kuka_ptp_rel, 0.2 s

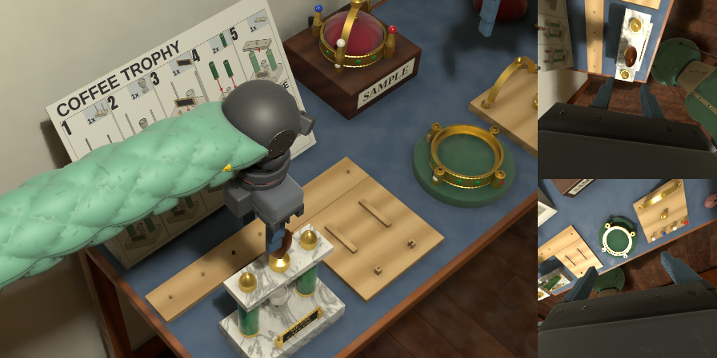R joints 129 62 -111 94 -72 103 -150, 743 -494 1096, 0 0 -100, 0 -100 0, 110. L joints 122 34 -96 118 -62 88 4, 581 24 1055, 1 0 -100, -98 -21 -1, 45. Torso joints 466. Camera 18 292 1935, 56 -28 -78, -44 -90 0

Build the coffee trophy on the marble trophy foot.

R: PTP_REL {A1 -0.01, A2 0.04, A3 -0.01, A4 -0.06, A5 0.00, A6 -0.01, A7 -0.09}
L: PTP_REL {A1 1.34, A2 4.12, A3 0.69, A4 1.74, A5 1.31, A6 2.11, A7 -1.66}
